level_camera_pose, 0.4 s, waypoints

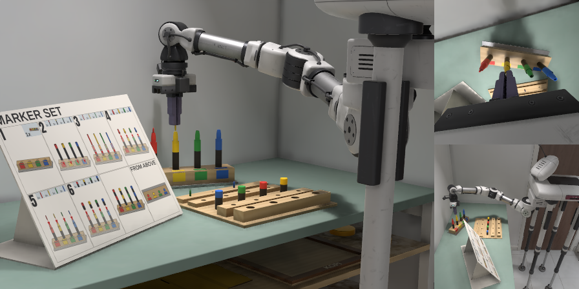R -110 255 1865, 0 100 -2, 76 1 65, 3. Base. Camera 429, 0 17 99, 100 -1 0
R472564716500600498576501565003 B500500500

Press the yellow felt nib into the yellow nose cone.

R472567716500600498576501565000
